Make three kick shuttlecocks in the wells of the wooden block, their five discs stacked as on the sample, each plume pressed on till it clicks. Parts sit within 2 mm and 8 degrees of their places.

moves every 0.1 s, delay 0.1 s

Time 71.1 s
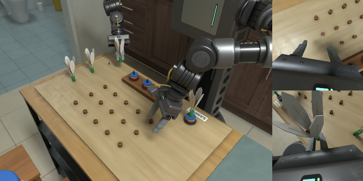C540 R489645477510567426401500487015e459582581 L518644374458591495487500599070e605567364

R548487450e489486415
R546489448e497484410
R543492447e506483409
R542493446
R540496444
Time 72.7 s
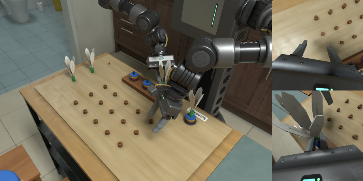C540 R532641421510567426401500487015e474574504 L518644374458591495487500599070e605567364

R500501504
R501500506
R501500505
R501501502
R500503500
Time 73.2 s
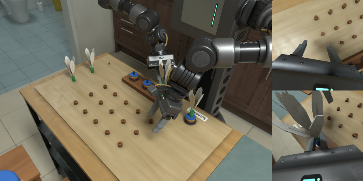C540 R533642422510567426401500487015e473574504 L518644374458591495487500599070e605567364

R500504500
R500505500
R500505501
R500505501
R500507501
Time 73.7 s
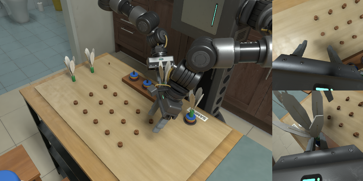C540 R533644423510567426401500487015e473576504 L518644374458591495487500599070e605567364

R500506500
R500505500
R500505500
R500505501
R500505501
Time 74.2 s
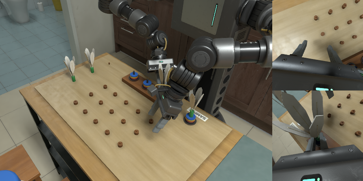C540 R533647422510567426401500487015e473579505 L518644374458591495487500599070e605567364

R500506501
R500508501
R500510500501500500500
R500513500
R500515500
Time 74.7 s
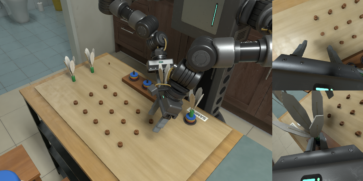C540 R533647423510565425401500487015e472580505 L519643375458591495487500599070e605567364

R500516501
hold
hold
R500510500
R500506500
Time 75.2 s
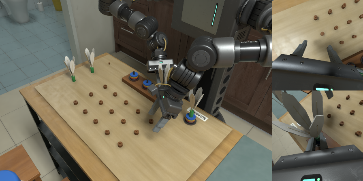C540 R533647423510564424401500487015e472582506 L519643375458591495487500599070e605567364

R500503500
R500501501502500500523
R500500500
hold
hold
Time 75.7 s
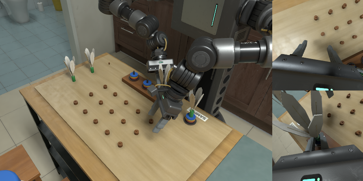C540 R533647422510567426401500487025e473580505 L518644374458591495487500599070e605567364

hold
hold
R500499502
R499496510e496492503
R497492521
R491486537
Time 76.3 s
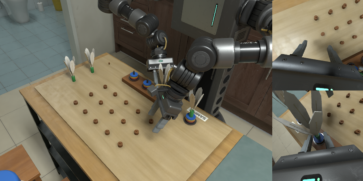C540 R532646425510567426401500487038e472578505 L518644374458591495487500599070e605567364

R485482549
R471482551500502500500
R459487547500504500500e475488562
R452493543500507500500
R448497541500509500500
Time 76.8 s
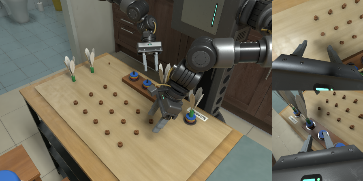C540 R518638449507566426400500491038e462571527 L518644374458591495487500599070e605567364

R446502538500510500500
R445505536500511500500e493512571
R444509533500511500500e499512567
R443513532501510500500e503514564
R443517529501510500500e508517556
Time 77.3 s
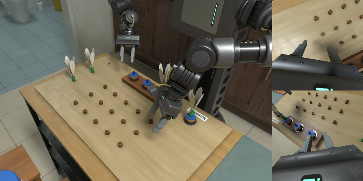C540 R490641467493566426400500510038e456576564 L518644374458591495487500599070e605566364

R443519526500510500500e509516548
R443523524500511501500e509515538
R444524522500511501500e509514529
R451523518500511500500e506512520
R460520514500510500500e504509510
